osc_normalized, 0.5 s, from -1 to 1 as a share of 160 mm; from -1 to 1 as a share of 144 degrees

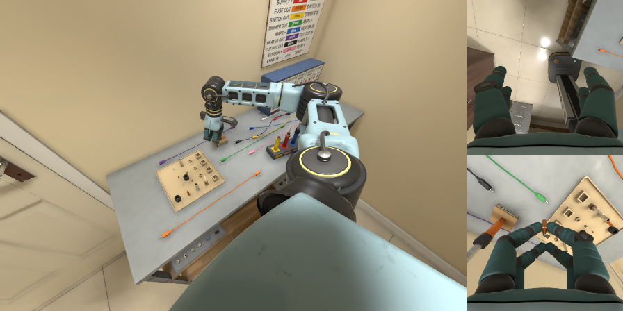R 469 -392 155, 10 4 -99, -37 93 0, 3, tips 19 -11 130, 19 9 130, -19 7 129, -19 -5 129. L 391 269 328, 0 0 -100, 0 -100 0, 112, tips 19 66 131, 19 -66 131, -19 -66 131, -19 66 131. Base. Head -52 50. Camera 101 -61 618, 40 -51 -76, -78 -62 0

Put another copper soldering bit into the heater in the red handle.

[-0.454, -0.575, 0.161, 0.000, 0.000, 0.000, 1.00, 0.000, 0.000, 0.000, 0.000, 0.000, 0.000, 0.000, 0.000, 0.000, 0.000, 0.000, 0.000, 0.000, -0.002, 0.001, 0.000, 0.000, 0.000, -1.00, 0.000, 0.000, 0.000, 0.000, 0.000, 0.000, 0.000, 0.000, 0.000, 0.000, 0.000, 0.000, 0.000, 0.000, 0.000, 0.000, 0.000]
